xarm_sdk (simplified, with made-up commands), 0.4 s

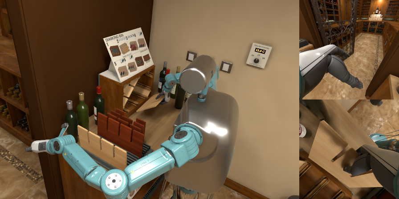R 386 -450 172, 77 -15 -62, -62 3 -78, 4, tips 15 37 124, 21 56 125, 4 56 125. L 669 360 255, 41 -52 -75, -80 -60 -3, 96, tips 16 9 124, 21 -100 126, 4 -103 126. Base. Camera -20 944 1053, 27 -81 -52, -92 -37 10
right.set_servo_cartesian([386.3, -449.7, 172.4, -128.1, -3.9, -97.9])
right.set_gripper_position(32)
right.move_thumb(15.0, 37.5, 124.1)
right.move_index(21.0, 55.7, 125.3)
right.move_middle(4.1, 56.4, 125.1)
left.set_servo_cartesian([668.7, 360.1, 254.5, -177.7, -41.5, -54.9])
left.set_gripper_position(846)
left.move_thumb(15.6, 8.9, 123.7)
left.move_index(20.7, -100.1, 126.0)
left.move_middle(4.4, -103.2, 125.8)
base.move(0.0, 0.0, 0.0)

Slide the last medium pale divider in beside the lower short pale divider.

right.set_servo_cartesian([374.9, -478.5, 164.1, -117.1, -17.7, -97.1])
right.set_gripper_position(0)
right.move_thumb(17.0, 56.2, 116.7)
right.move_index(20.1, 42.4, 119.8)
right.move_middle(4.4, 50.1, 122.3)
left.set_servo_cartesian([669.0, 360.4, 254.5, -177.7, -41.5, -54.9])
left.set_gripper_position(850)
left.move_thumb(15.4, 9.7, 124.3)
left.move_index(20.8, -101.8, 125.4)
left.move_middle(4.5, -103.0, 125.8)
